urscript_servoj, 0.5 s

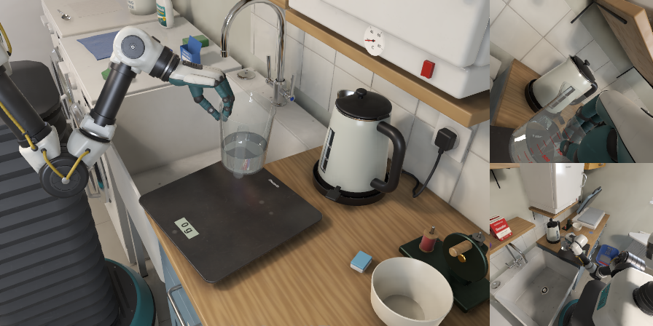R joints 12 13 132 -15 -94 13, 438 -351 1100, 23 -29 -93, 89 -32 32, 0, tips 16 40 123, 20 56 124, 5 51 125, -13 54 122, -28 63 109. Torso joints 422. Camera 93 -1108 1605, 37 70 -61, 88 -47 0
servoj([0.2128, 0.2320, 2.3111, -0.2604, -1.6490, 0.2258])
rq_move(255)
set_thumb([0.016, 0.040, 0.123])
set_index([0.020, 0.056, 0.124])
set_middle([0.005, 0.051, 0.125])
set_ring([-0.013, 0.054, 0.122])
set_little([-0.028, 0.063, 0.109])
set_torso([0.422])

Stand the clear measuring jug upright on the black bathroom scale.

servoj([0.1869, 0.3071, 2.2431, -0.4317, -1.7160, 0.4475])
set_thumb([0.013, 0.066, 0.110])
set_index([0.020, 0.041, 0.118])
set_middle([0.005, 0.041, 0.119])
set_ring([-0.012, 0.049, 0.120])
set_little([-0.028, 0.061, 0.108])
